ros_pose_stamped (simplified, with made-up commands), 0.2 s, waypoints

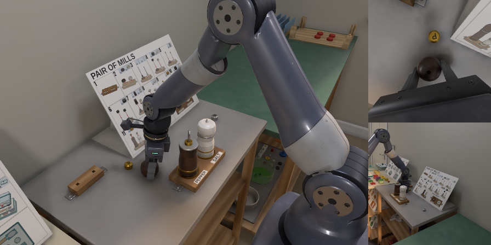R 535 4 19, 12 11 -99, 65 -76 0, 55. Base. Camera 95 489 648, 45 -68 -58, -83 -55 1
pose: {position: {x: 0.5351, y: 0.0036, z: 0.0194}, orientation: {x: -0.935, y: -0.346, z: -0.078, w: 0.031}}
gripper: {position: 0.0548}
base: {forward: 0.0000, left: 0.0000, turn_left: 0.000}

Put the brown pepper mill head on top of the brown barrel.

pose: {position: {x: 0.5351, y: 0.0036, z: 0.0494}, orientation: {x: -0.936, y: -0.341, z: -0.077, w: 0.033}}
gripper: {position: 0.0453}
base: {forward: 0.0005, left: 0.0000, turn_left: 0.000}
